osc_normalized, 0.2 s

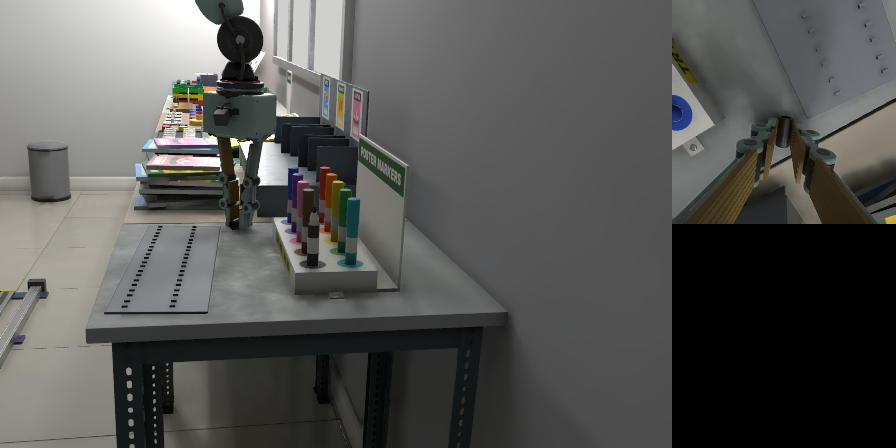R 882 -54 26, 0 0 -100, -80 60 0, 18. Base. Camera 823 -1379 388, 18 94 -27, 98 -18 4

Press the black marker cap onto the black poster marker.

[0.000, 0.000, 0.000, 0.000, 0.000, 0.000, 1.00, 0.000, 0.000, 0.000]
